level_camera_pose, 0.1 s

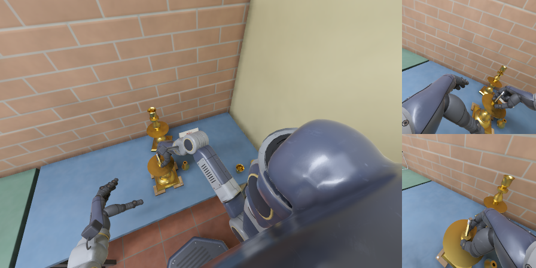R -172 600 342, -37 89 -27, -59 0 80, 11, tips 17 28 124, 16 63 125, 7 45 63, -10 43 55, -22 42 51. L -244 520 183, 43 55 72, 84 6 -54, 96, tips 15 12 123, 21 -106 124, 4 -106 125, -13 -107 122, -28 -104 102. Base. Camera 762, 0 77 64, 100 0 0
R457650336463589473441500580011t500500500i500500500m500500500r500500500l500500500 L439630296543555572584506446096t500500500i500500500m500500500r500500500l500500500 B500500500

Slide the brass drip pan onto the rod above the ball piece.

R457653335463589473441500581000t502519494i503481493
